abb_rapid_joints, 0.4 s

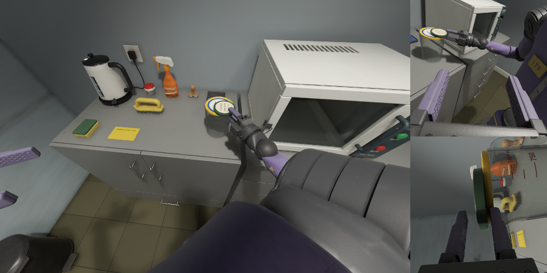R joints -30 24 28 117 -139 3 -97, 328 -362 1024, 98 -19 1, 1 0 -100, 27. L joints 36 39 -7 103 -48 88 -43, 305 100 1189, -21 -98 -7, -97 20 15, 68. Torso joints 441. Camera 90 -48 1359, 49 -40 -77, -63 -78 0
T_ROB_R: MoveAbsJ [-30.0,24.0,27.6,116.9,-139.0,2.6,-97.3], vmax, fine, tool0;
T_ROB_R: g_MoveTo 26.8;
T_ROB_L: MoveAbsJ [36.1,39.2,-7.0,103.2,-47.9,88.2,-43.3], vmax, fine, tool0;
T_ROB_L: g_MoveTo 68.0;
Set_torso [441.3];

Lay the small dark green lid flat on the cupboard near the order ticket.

T_ROB_R: MoveAbsJ [-30.1,24.2,27.4,116.6,-139.0,2.1,-97.4], vmax, fine, tool0;
T_ROB_R: g_MoveTo 20.8;
